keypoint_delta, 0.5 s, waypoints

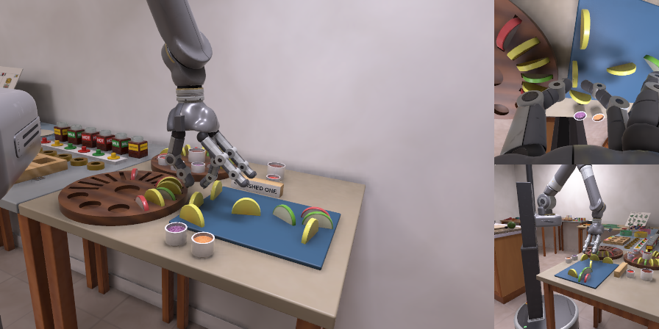R -100 250 677, 10 99 -3, 95 -10 -28, 15, tips 0 -20 176, 30 123 159, 0 18 178, -30 123 159. Base. Camera 333, 2 29 96, 100 -7 0

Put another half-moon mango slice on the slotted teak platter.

R500521501506499498497500501t500500500i500502498m500500500r500502498
